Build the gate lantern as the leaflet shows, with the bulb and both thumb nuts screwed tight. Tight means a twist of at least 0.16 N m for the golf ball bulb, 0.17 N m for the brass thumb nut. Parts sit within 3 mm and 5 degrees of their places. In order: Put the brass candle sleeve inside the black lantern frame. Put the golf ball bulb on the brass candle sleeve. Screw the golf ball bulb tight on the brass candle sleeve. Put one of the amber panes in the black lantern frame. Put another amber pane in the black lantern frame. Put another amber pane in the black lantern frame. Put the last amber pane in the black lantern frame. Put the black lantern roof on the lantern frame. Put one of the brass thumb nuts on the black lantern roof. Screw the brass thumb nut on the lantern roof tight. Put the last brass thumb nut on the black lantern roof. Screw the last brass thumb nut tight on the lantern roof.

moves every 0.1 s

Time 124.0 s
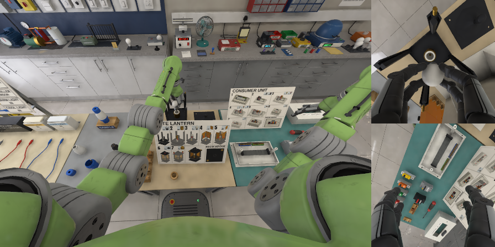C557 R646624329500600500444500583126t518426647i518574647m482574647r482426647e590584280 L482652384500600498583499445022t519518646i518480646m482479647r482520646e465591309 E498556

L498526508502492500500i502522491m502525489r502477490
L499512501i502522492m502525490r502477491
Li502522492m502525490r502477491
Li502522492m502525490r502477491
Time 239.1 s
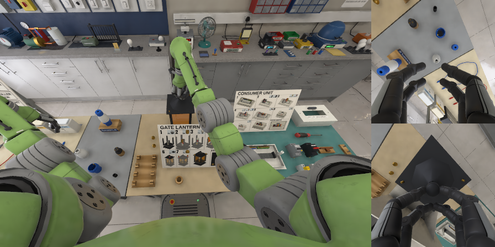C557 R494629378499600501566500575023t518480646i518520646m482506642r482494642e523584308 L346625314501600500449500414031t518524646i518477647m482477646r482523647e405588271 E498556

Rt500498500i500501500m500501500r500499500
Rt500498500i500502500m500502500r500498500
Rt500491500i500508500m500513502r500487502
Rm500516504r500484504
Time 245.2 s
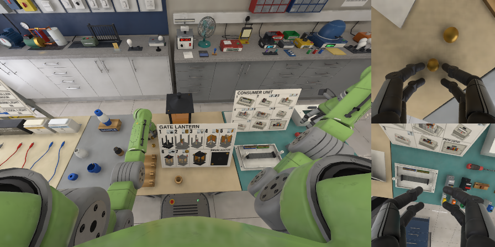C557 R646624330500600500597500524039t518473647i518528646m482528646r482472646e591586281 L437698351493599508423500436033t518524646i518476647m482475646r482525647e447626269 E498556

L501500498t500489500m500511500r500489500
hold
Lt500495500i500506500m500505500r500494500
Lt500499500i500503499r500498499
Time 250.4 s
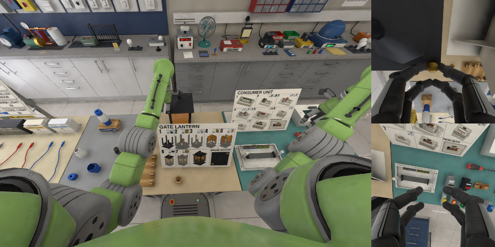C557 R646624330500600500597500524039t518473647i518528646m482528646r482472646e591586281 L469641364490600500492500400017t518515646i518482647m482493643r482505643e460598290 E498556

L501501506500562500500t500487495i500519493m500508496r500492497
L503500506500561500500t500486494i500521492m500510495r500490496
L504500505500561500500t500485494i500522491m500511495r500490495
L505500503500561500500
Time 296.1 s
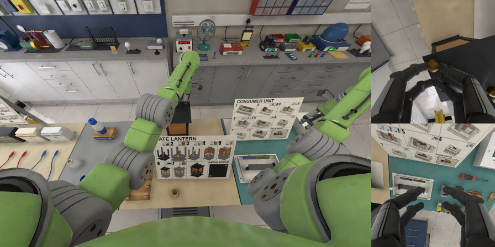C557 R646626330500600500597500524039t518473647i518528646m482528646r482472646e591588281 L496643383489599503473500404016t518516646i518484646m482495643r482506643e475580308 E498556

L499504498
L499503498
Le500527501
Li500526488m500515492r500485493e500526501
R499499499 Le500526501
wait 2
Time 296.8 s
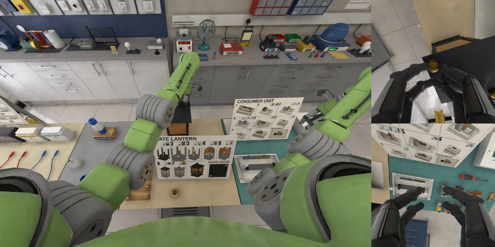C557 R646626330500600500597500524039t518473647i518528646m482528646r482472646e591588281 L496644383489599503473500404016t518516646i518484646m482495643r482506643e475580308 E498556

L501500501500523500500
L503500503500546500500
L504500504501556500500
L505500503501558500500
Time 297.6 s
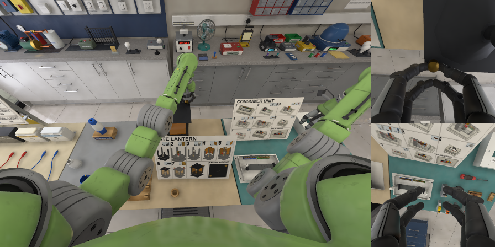C557 R646626330500600500597500524039t518473647i518528646m482528646r482472646e591588281 L500643386501599511400501503016t518516646i518484646m482495643r482506643e474590306 E498556

L507500495500558500500
L506500494501557500500
L504500493501557500500
L503500492500557500500
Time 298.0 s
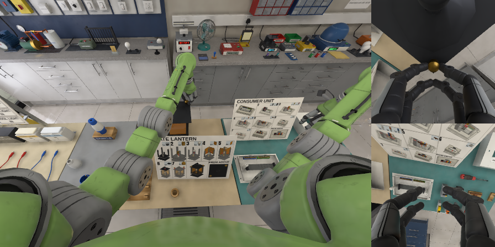C557 R646626330500600500597500524039t518473647i518528646m482528646r482472646e591588281 L503644385509599508434500575016t518516646i518484646m482495643r482506643e473593307 E498556

L502500491500557500500
L500500490500558500500
L499499490500558500500
L497499491500557500500
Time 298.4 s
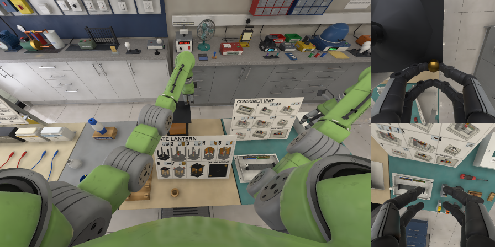C557 R646626330500600500597500524039t518473647i518528646m482528646r482472646e591588281 L504644381511599499511500599016t518516646i518484646m482495643r482506643e473592309 E498556

L496499491500557500500
L495499492500553500500
L496499495500535500500
hold
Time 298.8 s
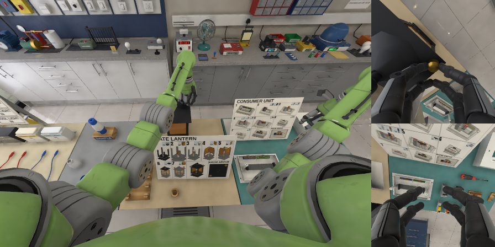C557 R646626330500600500597500524039t518473647i518528646m482528646r482472646e591588281 L503644379507599492572500569016t518516646i518484646m482495643r482506643e474592311 E498556

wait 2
Lt500491497i500514495m500508496r500492496
Lt500499500i500501500m500501500r500499500
L499499499500498499500t500501500i500499500m500499500r500501500
L499499499500494499500t500502500i500499500m500499500r500502500
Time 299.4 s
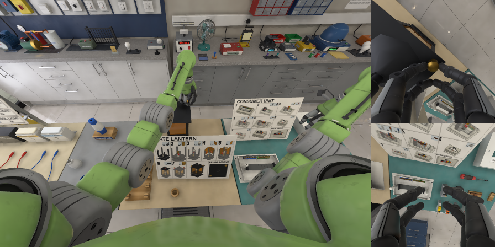C557 R646626330500600500597500524039t518473647i518528646m482528646r482472646e591588281 L503643379508599492573500568019t518517646i518482647m482493644r482507643e474592311 E498556

L500495501500475500500t500502500i500499500m500498500r500502500
L502491503500455500500t500503500i500499500m500498500r500502500
L502490505501444500500t500507500i500493500m500488502r500512502
L500492505500441500500i500493499m500486502r500513502
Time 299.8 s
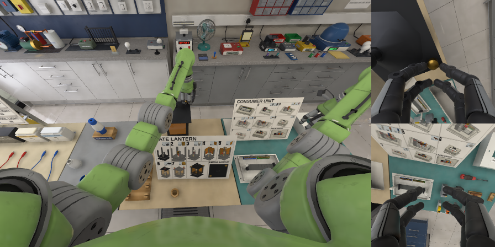C557 R646626330500600500597500524039t518473647i518528646m482528646r482472646e591588281 L504641381511599497527500596026t518521646i518479647m482490644r482510644e473590309 E498556

L498495505500441501500t500503500i500496499m500487502r500513502
L495498505499441502500i500499500m500492502r500508502
L493500503498442503500
L492500501498442503500m500498501
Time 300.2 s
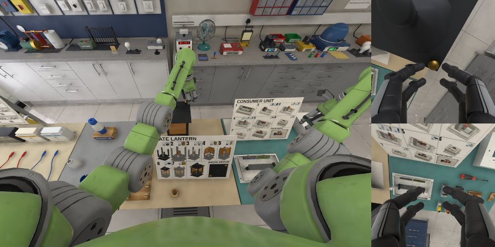C557 R646626330500600500597500524039t518473647i518528646m482528646r482472646e591588281 L503640384508600504455501589033t518524646i518475646m482478646r482523646e473587308 E498556

L493500498498441503500m500499500r500501500e503496499
L493500496497441502500m500499500e503499501
L494500495497441501500e502498503
L496498495497442500500e501496504
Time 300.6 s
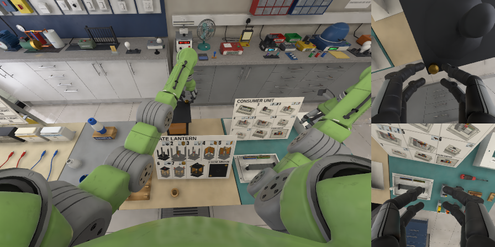C557 R646625330500600500597500524039t518473647i518528646m482528646r482472646e591588281 L500640383501600503401500516033t518524646i518475647m482476647r482524646e474586308 E498556

Re501500502 L498499494496442499500e502498505
L500499494496441499500e501496504
L501499495497441498500e500497503
L502498496497441498500e500497501
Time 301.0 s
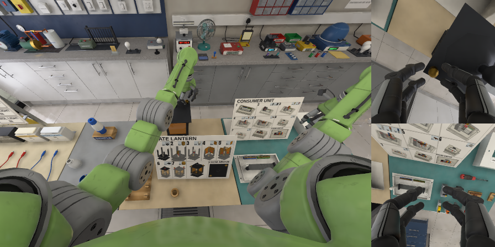C557 R646625330500600500597500524039t518473647i518528646m482528646r482472646e591587281 L501640381502600499422501437033t518524646i518475647m482476647r482524646e474585309 E498556

L502499498498441497500e499499501
L503498499499441497500e499501500
L504498501499441496500e499503499
L503499503500442496500e499502499
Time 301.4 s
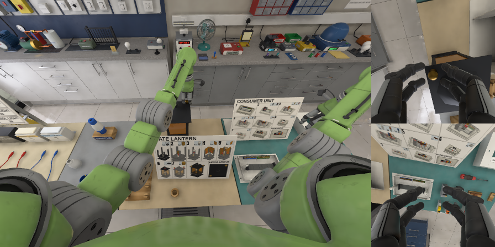C557 R646625330500600500597500524039t518473647i518528646m482528646r482472646e591588281 L502640382506600500485501401033t518524646i518475647m482476647r482524646e473586308 E498556

L501498505501442496500e499503497
L500498505501441496500e499504496
L497501505501441498500e500504498
L494504504501442499500e502502499
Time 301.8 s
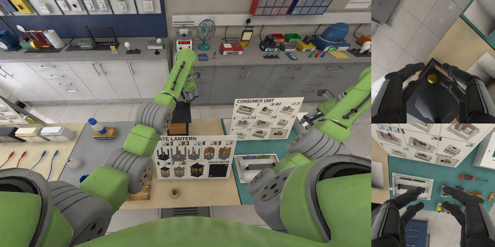C557 R646626330500600500597500524039t518473647i518528646m482528646r482472646e591588281 L503640384509599507564500423033t518524646i518475647m482476647r482524646e473587307 E498556

L492508502500442500500e502504498
L492509501500445500500e503502500
L494505500500465500500e502501501
L497501499501486500500
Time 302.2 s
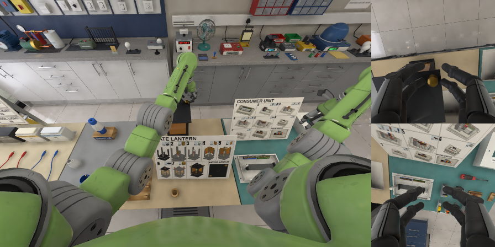C557 R646626330500600500597500524039t518473647i518528646m482528646r482472646e591588281 L500643386501599511600500494033t518524646i518475647m482476647r482524646e474588306 E498556

hold
hold
hold
hold
L500499498
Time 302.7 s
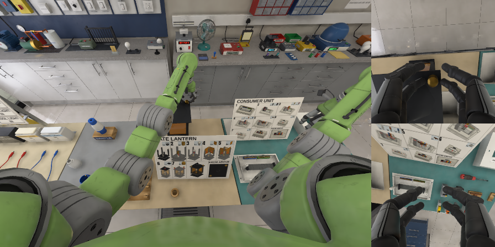C557 R646625330500600500597500524039t518473647i518528646m482528646r482472646e591588281 L500643386501599511600500496033t518524646i518475647m482476647r482524646e474589306 E498556

hold
hold
hold
Lt500495500i500506500m500506500r500495500
Lt500489500i500511500m500511500r500489500
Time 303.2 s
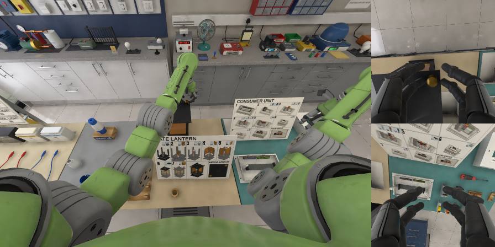C557 R646625330500600500597500524039t518473647i518528646m482528646r482472646e591588281 L500643386500599511600500496031t518523646i518476647m482477647r482524646e474589306 E498556

Lt500493498i500511497m500512497r500489497
Lt500499500i500501500m500501500r500499500
L499499498t500498500i500503500r500501500
Lt500490498i500513496m500517494r500485495
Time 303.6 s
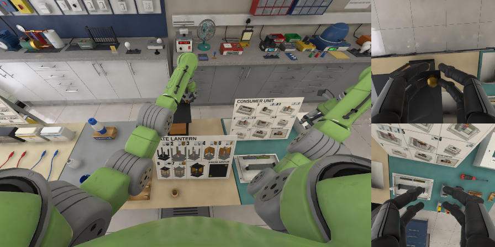C557 R646625330500600500597500524039t518473647i518528646m482528646r482472646e591588281 L500643386501599511600500496018t518517646i518484646m482481647r482518646e474589306 E498556

Lt500478490i500531484m500534483r500467484
Lt500472483i500539473m500545471r500458472
Lt500483490i500524485m500538478r500464479
Lt500488494i500517491m500533483r500470484
Lt500491495i500514493m500529485r500473486
Lt500492496i500512494m500527487r500475488
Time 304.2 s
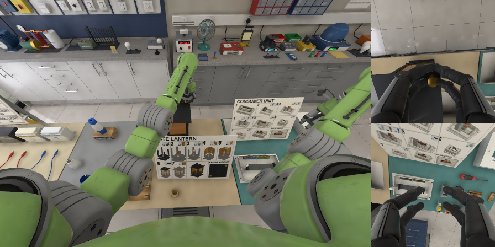C557 R646625330500600500597500524039t518473647i518528646m482528646r482472646e591588281 L500643386500599511600500496000t518507643i518497641m482483646r482515646e474589306 E498556

L501498497500513499500t500494497i500510495m500525489r500478490
L504498496500535499500t500495497i500508496m500523490r500479491
L505499495500552500500t500495497i500507496m500522490r500480491
L506499494500559500500t500495498i500506497m500521491r500481492
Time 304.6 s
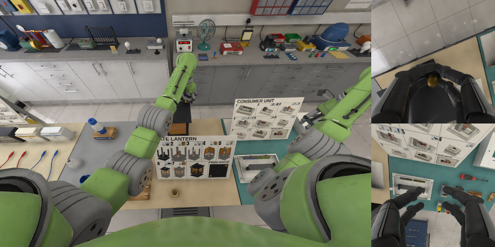C557 R646625329500600500597500524039t518473647i518528646m482528646r482472646e591588280 L502643385505599510589500455000t518508643i518497641m482483647r482515646e473590306 E498556

L505499493500560500500t500495498
L503499491500559499500i500507497m500522491
L502499491500559499500
L500499491500559500500i500506497m500521491
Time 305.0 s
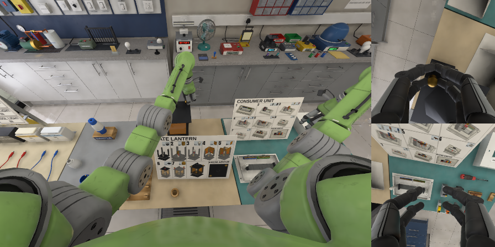C557 R646625330500600500597500524039t518473647i518528646m482528646r482472646e591588281 L504643383511599504535500406000t518508643i518496642m482483647r482515646e473591308 E498556

L499499491500560500500t500496498r500482492
L497499491500560500500i500505497m500520491
L496499491500559500500i500505498m500519492
L495499492500559500500
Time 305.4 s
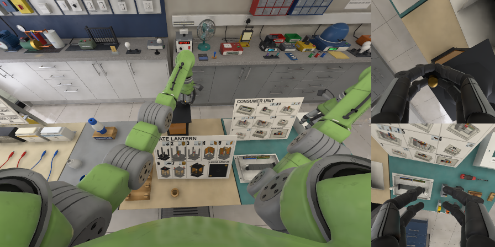C557 R646625330500600500597500524039t518473647i518528646m482528646r482472646e591588281 L504643380509599494443500418000t518508643i518496642m482484646r482516646e473590310 E498556

L493499493500560500500m500520492r500481492
L492499494500560500500i500506497
L492499496500560500500
L492499498500560500500
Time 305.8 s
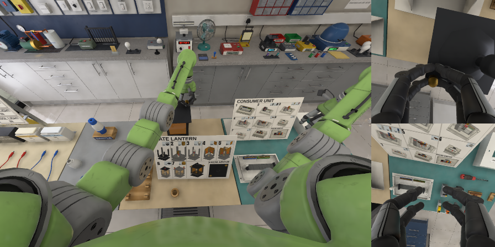C557 R646625330500600500597500524039t518473647i518528646m482528646r482472646e591588281 L501643378502599489401500489000t518508643i518496642m482484646r482517646e475590312 E498556

L492499499500560500500m500519492
L492499501500559500500
L493499503500559500500
L494499504501560500500
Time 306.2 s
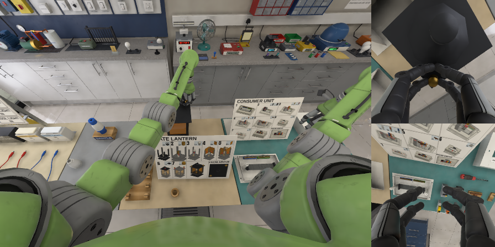C557 R646625330500600500597500524039t518473647i518528646m482528646r482472646e592588281 L497643379493599491426501567000t518508643i518496642m482484646r482517646e476592312 E498556

L496499505501560500500m500519492
L497499505501559500500
L499499506500560500500
L501499506501560500500
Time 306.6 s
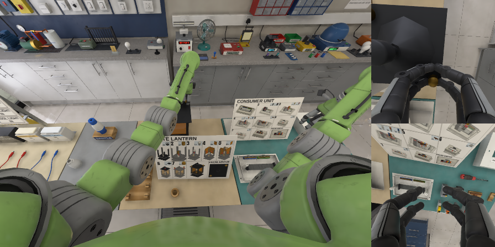C557 R646625330500600500597500524039t518473647i518528646m482528646r482472646e592588281 L496643382489599500502501600000t518508643i518496642m482484646r482517646e477597311 E498556

L502499505501560500500i500505498
L504499504501559499500
L504499503500547499500m500519492r500481492
L502499500500524500500
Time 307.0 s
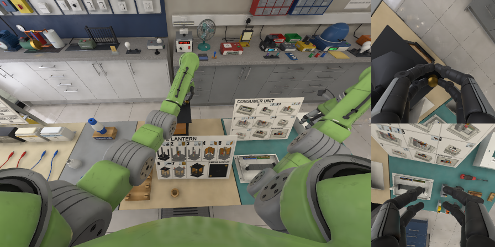C557 R646625329500600500597500524039t518473647i518528646m482528646r482472646e592588280 L497643385492599508573500568000t518508643i518496642m482484647r482516646e476601309 E498556

L501498498501507500500m500519492
L500499498r500482493
hold
Lm500519492
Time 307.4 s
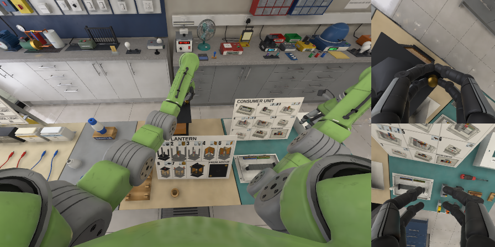C557 R646625330500600500597500524039t518473647i518528646m482528646r482472646e591588281 L497643385493599509577500563000t518508643i518496642m482484647r482516646e476602309 E498556

Lt500498499i500503499m500516493r500484494
L500499498500498500500t500505501i500494502m500507497r500494497
Lt500513503i500483504m500496499r500504500
L499499497500498500500t500515503i500480504m500493500r500508500
L498496496500485499500m500492500r500509501
